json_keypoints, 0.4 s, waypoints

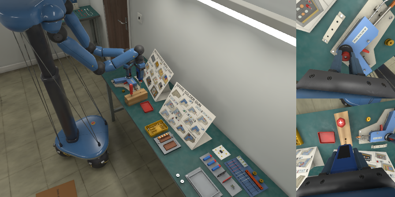R 579 -106 259, 0 0 -100, -40 91 0, 46. L 512 160 82, 0 0 -100, -67 -74 0, 24. Base. Camera 403 -1487 1289, 13 72 -68, 99 -17 1
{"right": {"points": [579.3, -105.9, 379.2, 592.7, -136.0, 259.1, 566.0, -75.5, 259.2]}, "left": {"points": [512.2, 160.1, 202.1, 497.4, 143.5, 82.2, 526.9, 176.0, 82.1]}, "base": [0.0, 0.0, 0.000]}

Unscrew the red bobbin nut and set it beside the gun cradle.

{"right": {"points": [580.1, -105.8, 379.7, 591.6, -131.4, 259.7, 568.9, -80.0, 259.7]}, "left": {"points": [512.0, 160.1, 197.9, 488.1, 142.1, 78.0, 535.2, 177.5, 77.8]}}
